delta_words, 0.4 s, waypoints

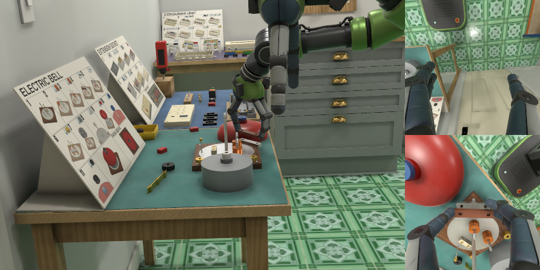R 106 381 1244, 1 100 -1, 74 -1 -67, 61, tips 0 -40 145, 12 31 146, -12 45 147. L 99 140 637, 0 100 0, -22 0 -98, 126, tips 0 75 145, 12 -74 147, -12 -74 147. Base. Camera 1255, -2 30 95, 100 6 0

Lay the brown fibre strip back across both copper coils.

R left 15 up 25 near 25 cw 18 close 12t500506500i500503501m500488499 L left 1 down 1 near 1 ccw 1 B500500500
